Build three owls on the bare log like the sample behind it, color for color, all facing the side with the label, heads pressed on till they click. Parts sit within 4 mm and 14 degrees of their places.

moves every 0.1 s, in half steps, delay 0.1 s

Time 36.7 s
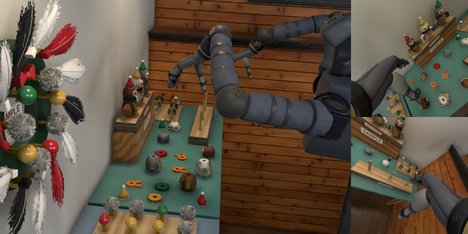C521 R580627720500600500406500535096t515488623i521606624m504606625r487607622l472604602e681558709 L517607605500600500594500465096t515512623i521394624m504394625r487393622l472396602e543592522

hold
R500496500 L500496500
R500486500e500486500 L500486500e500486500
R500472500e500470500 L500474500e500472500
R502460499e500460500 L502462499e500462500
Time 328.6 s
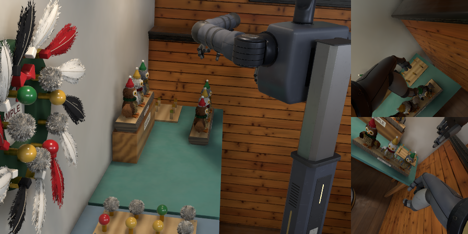C521 R615640740500600500403500525014t514526625i515568625m506543574r490541566l479539559e717583723 L550616760500600500591500459062t515492624i524415625m507414626r490460566l478461560e532571679

done
